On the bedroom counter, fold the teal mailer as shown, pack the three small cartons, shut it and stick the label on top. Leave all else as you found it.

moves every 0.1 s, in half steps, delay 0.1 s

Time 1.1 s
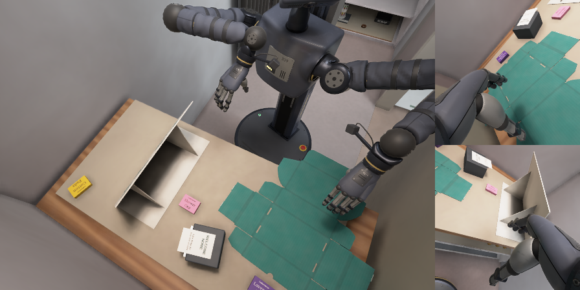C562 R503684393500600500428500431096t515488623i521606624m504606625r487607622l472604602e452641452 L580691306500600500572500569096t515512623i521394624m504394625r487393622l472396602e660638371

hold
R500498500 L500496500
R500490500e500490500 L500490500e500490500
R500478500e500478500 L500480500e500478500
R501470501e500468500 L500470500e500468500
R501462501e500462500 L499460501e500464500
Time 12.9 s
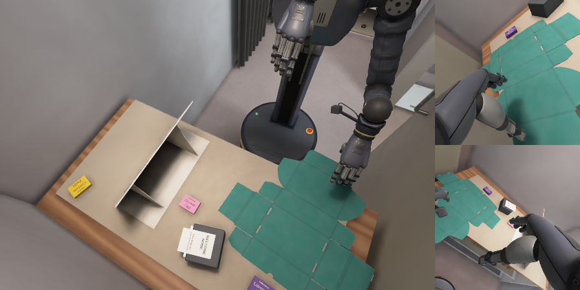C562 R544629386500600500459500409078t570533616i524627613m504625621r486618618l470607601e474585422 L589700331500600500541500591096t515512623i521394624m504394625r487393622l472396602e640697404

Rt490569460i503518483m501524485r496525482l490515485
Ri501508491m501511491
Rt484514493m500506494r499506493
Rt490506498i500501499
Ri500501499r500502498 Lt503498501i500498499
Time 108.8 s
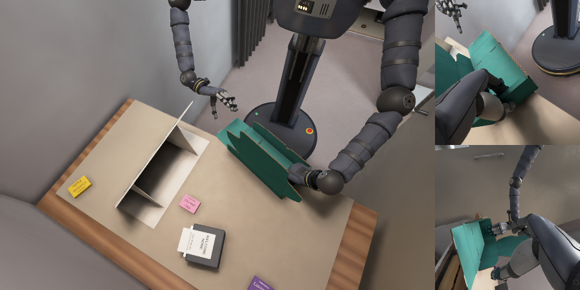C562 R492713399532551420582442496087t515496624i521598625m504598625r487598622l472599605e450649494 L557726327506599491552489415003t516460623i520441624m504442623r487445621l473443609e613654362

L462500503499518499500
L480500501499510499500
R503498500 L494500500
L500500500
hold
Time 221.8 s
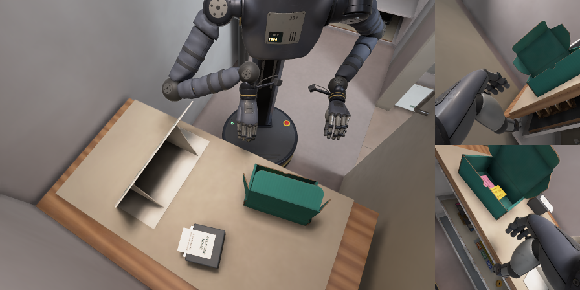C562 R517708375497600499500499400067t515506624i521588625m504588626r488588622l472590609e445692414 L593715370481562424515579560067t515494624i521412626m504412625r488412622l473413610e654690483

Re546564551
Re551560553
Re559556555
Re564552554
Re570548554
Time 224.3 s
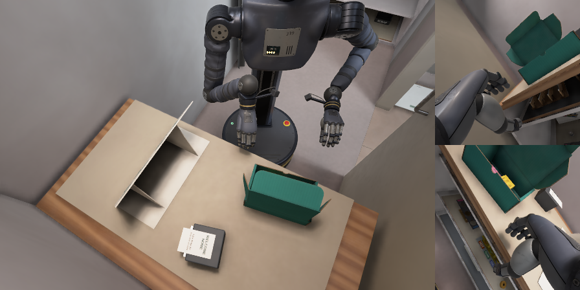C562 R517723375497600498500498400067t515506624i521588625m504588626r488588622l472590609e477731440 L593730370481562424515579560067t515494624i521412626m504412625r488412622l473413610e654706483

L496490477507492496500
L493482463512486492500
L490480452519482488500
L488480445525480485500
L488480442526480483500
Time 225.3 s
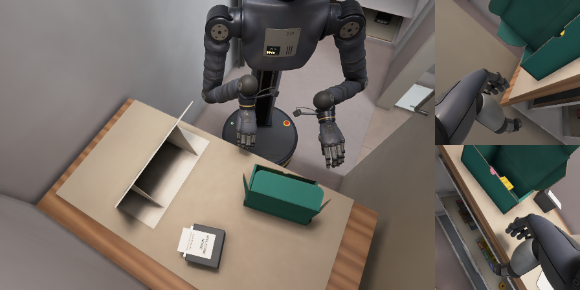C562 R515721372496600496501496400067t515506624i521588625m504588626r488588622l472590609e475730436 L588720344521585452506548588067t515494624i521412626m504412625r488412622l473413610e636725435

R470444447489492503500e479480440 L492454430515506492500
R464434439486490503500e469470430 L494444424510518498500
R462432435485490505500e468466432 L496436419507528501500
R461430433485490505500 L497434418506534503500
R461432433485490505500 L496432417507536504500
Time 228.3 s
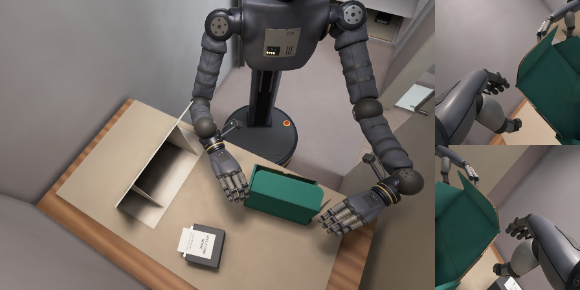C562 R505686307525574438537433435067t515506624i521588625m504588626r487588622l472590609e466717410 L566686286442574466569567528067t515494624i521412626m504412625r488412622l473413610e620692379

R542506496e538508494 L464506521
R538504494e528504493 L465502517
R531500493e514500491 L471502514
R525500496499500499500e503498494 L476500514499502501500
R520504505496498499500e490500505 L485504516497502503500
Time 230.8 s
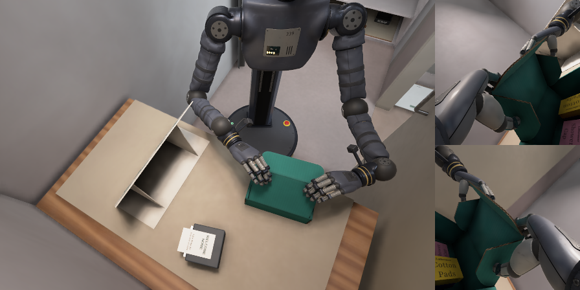C562 R522697321534560428548423458067t516506624i520588626m504588626r487588622l472590609e459722427 L562697307429561465564577504057t514490625i521418625m504419625r488423622l472421609e622710395

R511516524494494500500i501499500 L506512517494506503500
R512518525492492500500i501499499 L509514522494508503500
R509522522490492502500t501501500 L511520524493508504500t502504500i500494500m500494500r500489500l500490500
R506524522492492500500 L509524522493508504500t502505500
R498518520493492499500 L508524521493510502500t503505500
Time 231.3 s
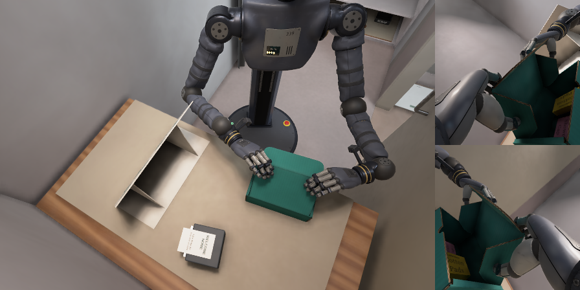C562 R524702328538555426551421467067t515506624i521588625m504588626r488588622l472590609e452721433 L565701313425556466562579495064t514493624i521414625m504414625r488415622l472412609e622714399

R486506517494494500500 L508524521493508496500l500498500
R475490515 L508520518491506486500
R472478512 L509518517489506476500
R483484503501502501500t499500500 L510518515490504469500i500503500
R493498496506506505500 L509518514490502466500t499498500
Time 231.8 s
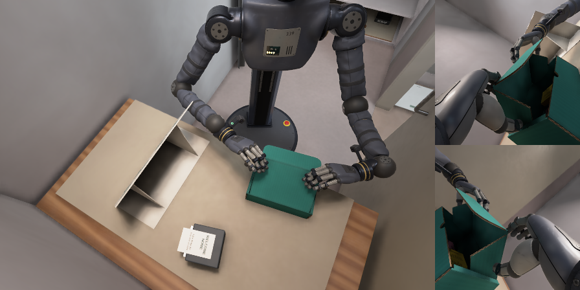C562 R519700331539554426553420470066t516506624i521587625m504588626r487588622l472590609e443716436 L567707318433565465573567484070t516496624i520410625m504413625r488412622l472410609e627714401

R494504489512514511500 L508518512489500468500i501505501
R492506482516520515500 L506518511489500468500
R491506481519524515500e583538487 L506518511487500466500i501505501
R489506479520526516500 L503516508488500469500i500505500
R489508479520526516500 L502508504489500476500i500505500
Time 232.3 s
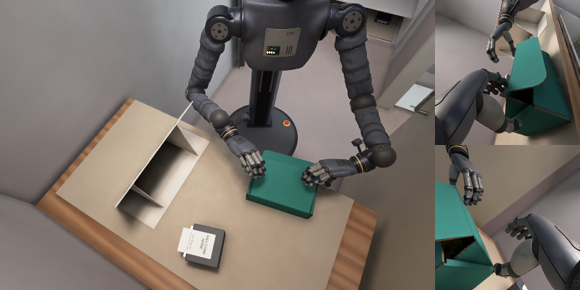C562 R516702327518569430554434449066t515506624i521587625m504588626r487588622l472590609e462725433 L570712321454578457589540478067t515494624i521411626m504413625r488412622l472410609e633712402

R489506479519526518500 L500494500492500482500
R489506479519524518500 L498478493497500489500
R489504479520520516500 L495468487498500496500
R487498479525512515500 L495464485
R485490481527502515500 L494464486500498500500
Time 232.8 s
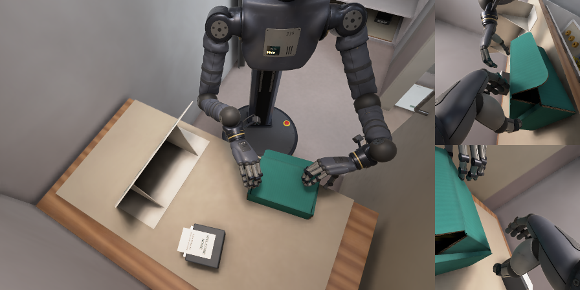C562 R512704322494583444551454427066t515506624i521587625m504588626r488588622l472590609e472724420 L569706318462580453592531477066t515494624i521415626m504413625r488412622l472410609e634708398

R484484482529494513500 L492466485501498499500i501501500
R482482481529488510500 L494470483501498499500i501500500
R481488479527486503500 L494472483501496499500i500499500
R481500477523486496500 L494474483501494499500i500498500
R479520472516486485500 L492476485501494499500
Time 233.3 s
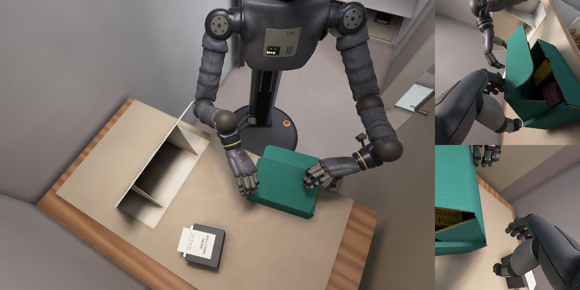C562 R507702317493594466561477424066t515506624i521587625m504588626r488588622l472590609e468713404 L568698314464581453593530481066t515494624i521414626m504413625r488412622l472410609e632703392

R476534470509486476500 L492478485503494497500i500498500
R476544467506486470500e499508510 L492480485503492497500
R478548465506488467500e504508507 L492480485503492497500
R485550467505490469500e506504503 L494476483503494497500
R492550471503490476500e508502500 L495470485504494498500
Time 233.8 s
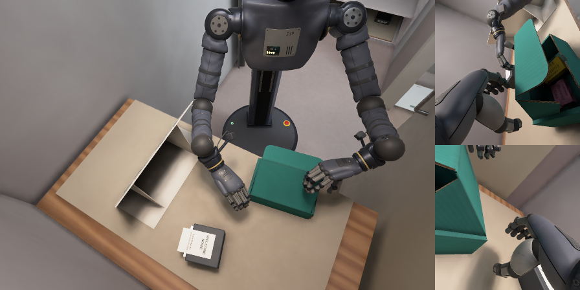C562 R502713308523594474562466430066t515506624i521587625m504588626r488588622l472590609e468714405 L566692309470583453595528488067t515494624i521413626m504413625r488412622l472410609e630698387

R506552479501494484500 L497472489504494498500
R521550487500498492500 L496478493
R530544495500498497500 L496480499501494499500
R533534500e507508507 L494478503503488497500
R527520503500500500500e496504507 L489470506506482497500
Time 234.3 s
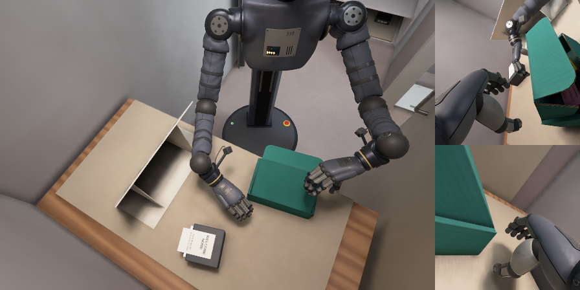C562 R508726305532592476562461432066t515506624i521587625m504588626r487588622l472590609e472715406 L565685308474585454596526495067t515494624i521413626m504413625r488412622l472410609e628694383

R516510504e493500504 L483464509508476497500
R507504501e494500503 L478464512510470495500
L478470512510468495500
L479484513510468495500
L478496518510468495500
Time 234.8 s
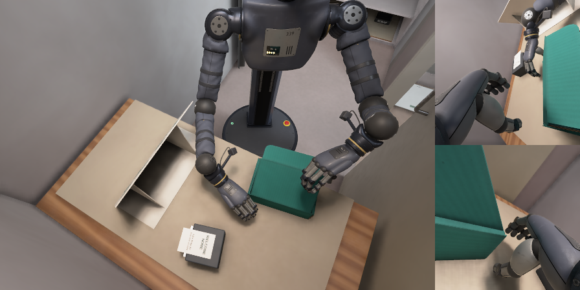C562 R510727305532592476562461432066t515506624i521587625m504588626r487588622l472590609e471715406 L560678311491590457595521524067t515494624i521413626m504413625r488412622l472410609e626690380

L478502518508468497500
L478504518507468496500
L478506518508468494500
L479506516510468495500
L478506515510468495500
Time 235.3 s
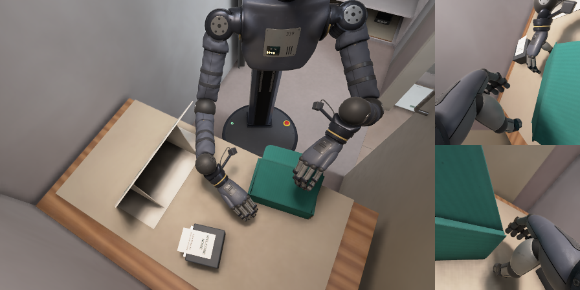C562 R510727305532592476562461432066t515506624i521587625m504588626r487588622l472590609e471715406 L555679316507593464583514553067t515494624i521413626m504413625r488412622l472410609e620690378

L477506516510470495500
L477506516510470495500e475480485
L477506516510468495500e484468482
R501500501 L474508514510468495500e482464481
L471508511511468497500e475464480
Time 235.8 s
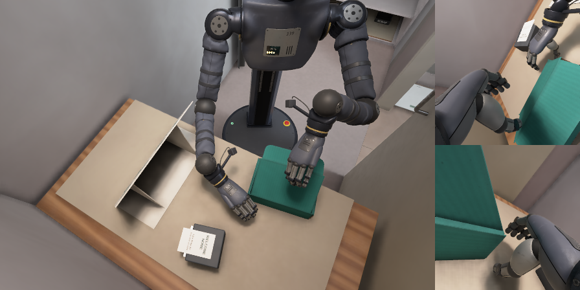C562 R510727305532592476562461432066t515506624i521587625m504588626r488588622l472590609e471715406 L549681321520595477564505577067t515494624i521413626m504413625r488412622l472410609e613684374

L468506511511468497500e468464481
L466506510511470497500e464462483
L466506510511470500500e465462484
L471506508511472500500e468464487
L476504505507480498500e476470491
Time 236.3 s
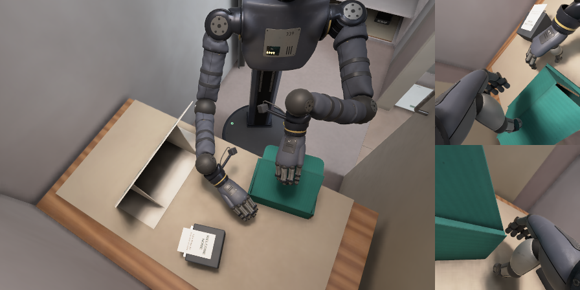C562 R510727305532592476562461432066t515506624i521587625m504588626r488588622l472590609e471716406 L540683324526596495539494592067t515494624i521413626m504413625r488412622l472410609e604674370

L483502503504488498500e483480495
L494500503503494500500e493494499
Le500498500
L500500500
hold
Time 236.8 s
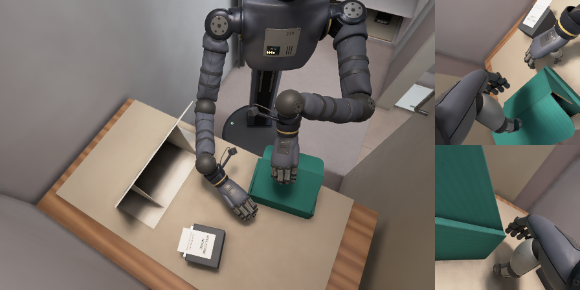C562 R510727305532592476562461432066t515506624i521587625m504588626r488588622l472590609e471715406 L538684324527596499533492594067t515494624i521413626m504413625r488412622l472410609e602671369

hold
hold
L500500500
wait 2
R502500504 L502504504
R504500507 L505512513e517500499
R507500510 L511520521e530500500
R512498514 L517526526499498501500e537500502
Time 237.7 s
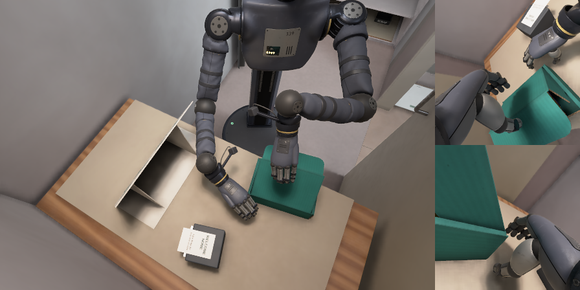C562 R511727307532592476562461432066t515506624i521587625m504588626r487588622l472590609e471716407 L539686327527596498533492594067t515494624i521413626m504413625r488412622l472410609e605671369

R512498517 L514528526490498505500e544500503
R513500518 L511524524483500506500e545498504
R512500517 L508518518476500508500e544500506
R510500515 L505516515469500510500e541510508
R509500511 L505516513465500511500e533518512
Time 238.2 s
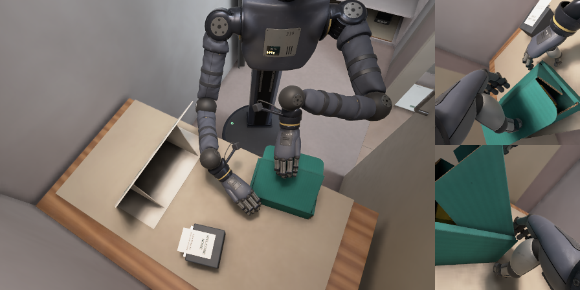C562 R514727311531592476562461432066t515506624i521587625m504588626r487588622l472590609e471719411 L542692332521596480532512594067t515494624i521413626m504413625r488412622l472410609e617672371

R507500507 L503514508466500513500
L502512504468500511500
R501500501i500500501 L500514503469500510500
L499516501472500509500
L500518497479500508500t501498500
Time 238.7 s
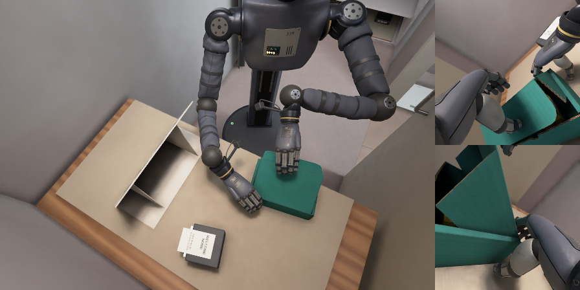C562 R515727312532592476562461432067t515506624i521588626m504588626r487588622l472590609e472719411 L542696332511587452530543585068t514495624i521413626m504413625r488412622l472410609e624679374

L497520492
Ri500499500 L495520485500500500500
L494520480513500495500
L494522478524500492500t502497501
L494522478528500491500
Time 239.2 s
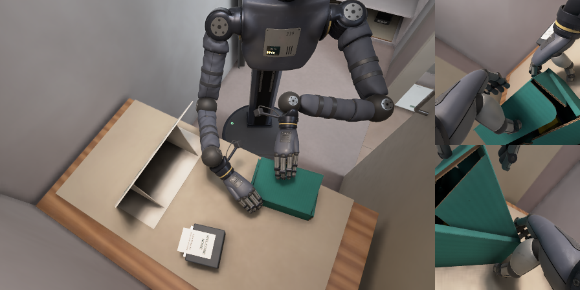C562 R515727312532592476562461432067t515506624i520588626m504588626r487588622l472590609e472719411 L540701329513589457530538588069t514496624i521413626m504413625r488412622l472410609e622680374

Ri501499500 L495522482528500491500t503495501e480484489
L495522490524500492500
L497520494515500495500t504493500
L500520500507500498500t504493500
Ri502499500 L500518506t504492500
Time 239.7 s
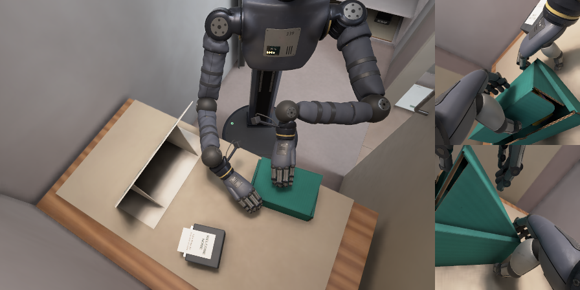C562 R515727312532592476561461431066t515506624i520588625m504588626r488588622l472590609e472719411 L540707327519595475532518593069t514496624i521413626m504413625r488412622l472410609e618679373

L503516508494500503500
L503514511487500505500t504493500
L502514513487500505500
L503514511492500503500t504494501
Ri501499500 L502512507500500500500
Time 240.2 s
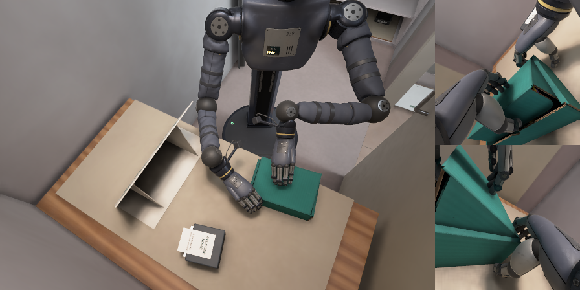C562 R515727312532592476561461431066t515506624i521588625m504588626r488588622l472590609e472719411 L541711330516593468532526591066t515493624i521411626m504413625r488412622l472410609e621682375

L500510503508500497500i499502500
L499508501515500495500
L500508500521500492500i500504500
L500508497524500492500
L500510497525500491500t500494500i501506500
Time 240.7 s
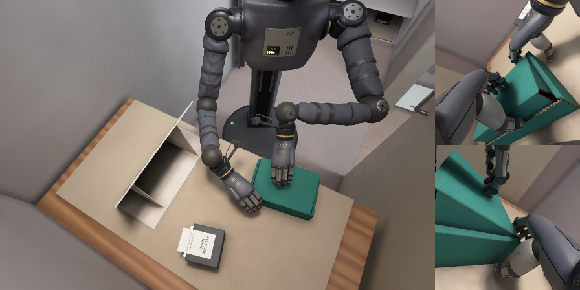C562 R515727312532592476561461431066t515506624i521587625m504588626r488588622l472590609e472719411 L541712331520596481533512594069t518495625i520409625m504412625r488412622l472410609e619681374

L501512499525498491500t499494499
L501512499524500492500t498494499i502507500
L501512499521500492500t497493500i502507501
L501510499517500494500i502508501
L501504499513500495500t498501500e491488495
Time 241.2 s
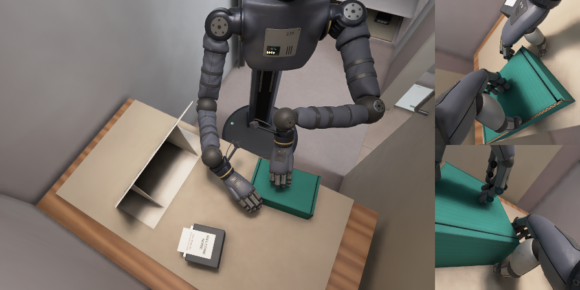C562 R515727312532592476562461432066t515506624i522587625m504588626r487588622l472590609e472719411 L541714331526596498533493594060t516489624i521415625m504412625r488412622l472410609e614679372

Ri499501500 L501502501508500497500t499505500i500502501
L501504501506500497500i500501501
L501506501
Li501500500
Li500499500
L501502501
L501478501i500498500
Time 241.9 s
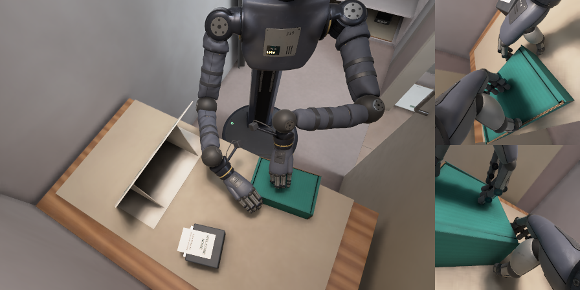C562 R515727312532592476562461432066t515506624i521588625m504588626r488588622l472590609e472719411 L541713331528596502533489594065t515494624i521415626m504412625r488412622l472410609e613678372

L503454500t500496500i500503499m500504500r500504500l500503500
L504462504499500504500t500488500i500509499m500512500r500512500l500511500
L507488510495500509500i500511500m500512500l500511500
L513504515491502516500t500489500i500512500m500512500r500512500l500511500
L516508518488504522500t500490500i500512500m500512500r500512500l500511500
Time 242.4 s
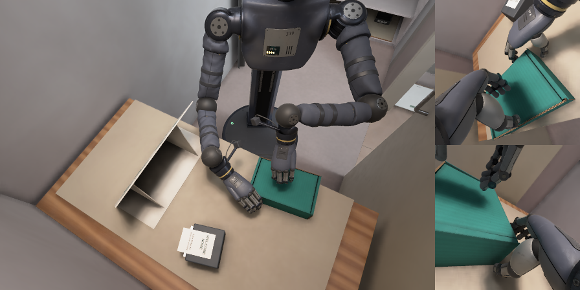C562 R515727312532592476562461432066t515506624i521588625m504588626r488588622l472590609e472719411 L542707332524597499533493594045t515483625i521424625m504424625r488423622l472421609e618677372

L518510522487502526500t500490500i500506500m500510500r500510500l500510500
L519510526485502527500t500492500i500505500m500505500l500505500
L518512525487504526500t500496500i500503500m500503500l500503500
L515514519490502523500t501498499
L510518512492502514500t501490497i500506499m500504499
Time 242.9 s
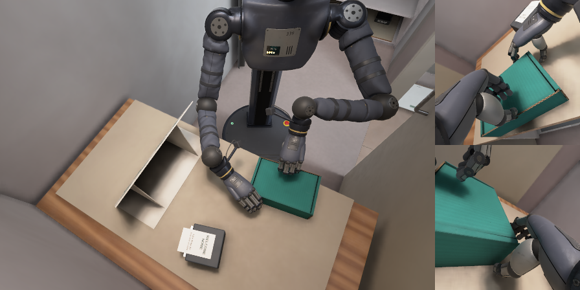C562 R515727312532592476562461432066t515506624i521588625m504588626r487588622l472590609e472719411 L546710338499599487535513593023t515472625i521434625m504434625r488434622l472432609e634686381

L506520508496502507500t500499500i500501500m500501500
L502522504
L500522500e504504504
L500516500m500499500
L500508500
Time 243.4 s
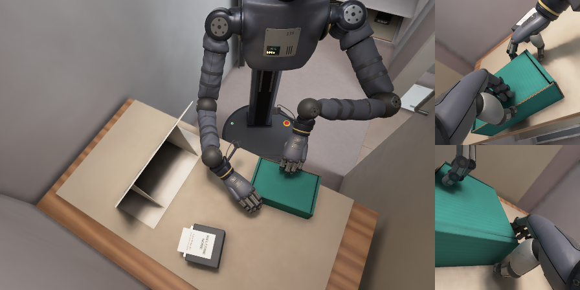C562 R515727312532592476562461432066t515506624i521588625m504588626r487588622l472590609e472719411 L547715339494599484535517592020t515470624i521436625m504436625r488434622l472433609e637689384

L500506500
L500502500
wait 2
L500504500
L500506500
L500508500i500499500m501499500
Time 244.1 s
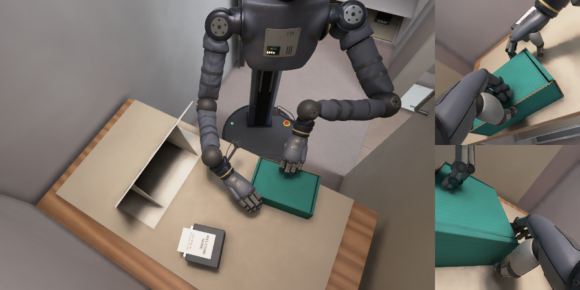C562 R515727312532592476562461432066t515506624i521588625m504588626r487588622l472590609e472719411 L547716339494598484535518592020t515471624i521436625m504436625r488434622l472433609e637689384

hold
L500508500
Lm500500501
hold
Li500499501
hold
L500510500
L500514500
Lm499499501
L500516500
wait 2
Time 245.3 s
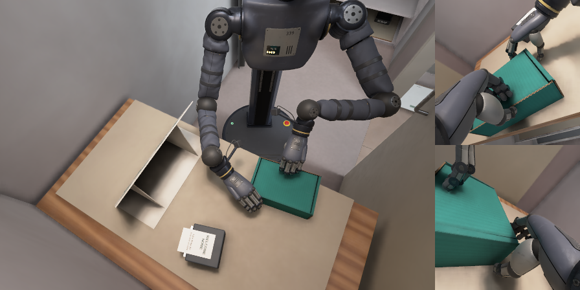C562 R515727312532592476562461432066t515506624i521588625m504588626r487588622l472590609e472719411 L547716339493598482535519592020t515471624i521436625m504436625r488434622l472433609e637690385

L501518499
L501520499i501498501
L501522501m500498501
L501524501i501497500
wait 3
L500524500i500498501
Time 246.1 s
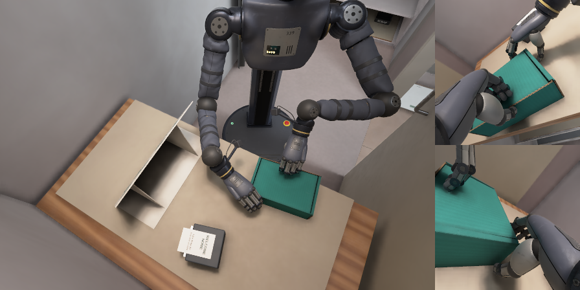C562 R515727312532592476562461432066t515506624i521588625m504588626r487588622l472590609e472719411 L547716339493598482535520592020t515471624i521435625m504435625r488434622l472433609e637690385

L500526500
L500528500
L503530500m500498502
Li501497502
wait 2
Lm500498502
L500532500
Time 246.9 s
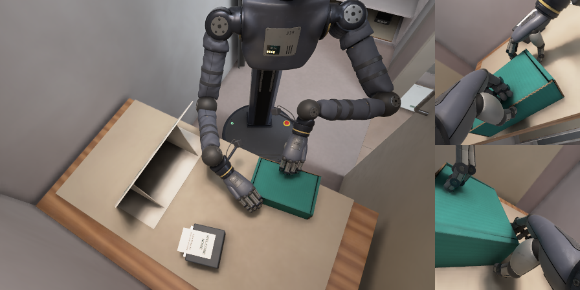C562 R515727312532592476562461432066t515506624i521588625m504588626r488588622l472590609e472719411 L547716339492598481535521591021t515471624i521435626m504435625r488434622l472433609e638690385

L500534500
L500536500
L500538500
Li500497501
L501540501
hold
Lm500499502
hold
L501538499
L501530499i500498500
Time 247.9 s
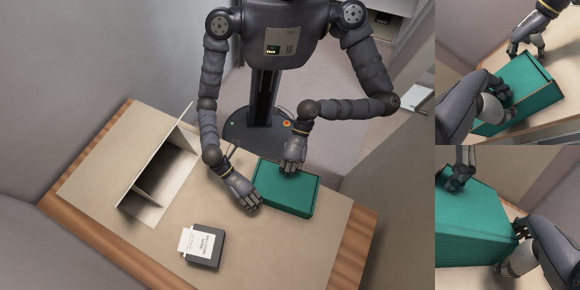C562 R515727313532592476562461432066t515506624i521588625m504588626r487588622l472590609e472719411 L547716339492598480535522591021t515471624i521435626m504435625r488434622l472433609e637691386

L500520500
L500510500
L500500500
L500490500i500501500
L499480499i500502500
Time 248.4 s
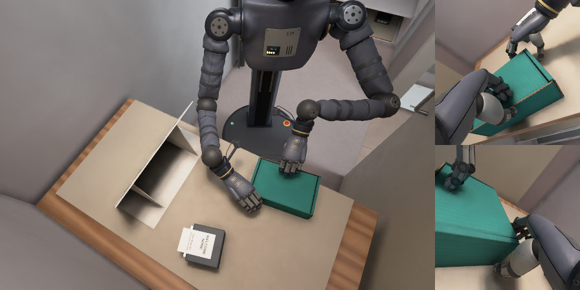C562 R515727312532592476562461432066t515506624i521588625m504588626r488588622l472590609e472719411 L547716339494598483535518592022t515471624i521433626m504435627r488434622l472433609e637690384

L499474499m500501499
L497478500m500501498
L499488501
hold
hold
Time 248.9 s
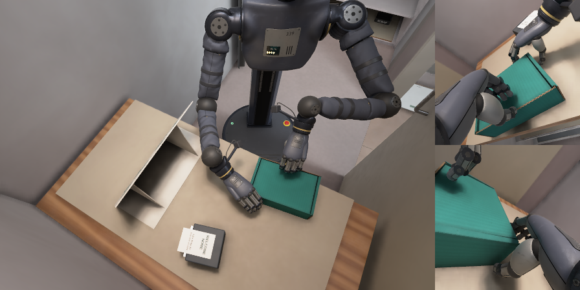C562 R515727312532592476562461432066t515506624i521588625m504588626r487588622l472590609e472719411 L546711339494599484535517592021t515471624i521435626m504435625r488434622l472433609e636688383

hold
R493496499497504500500t500508500i500491500m500492500r500492500l500491500
R481490496494508500500t500512500i500488500m500488500r500488500l500487500
R470482494490516502500t500512500i500488500m500488500r500488500l500488500 L500500500
R464478491487522502500t500510500i500488500m500487500r500488500l500489500
R464484491487526502500t500509500i500495500m500494500r500495500l500494500
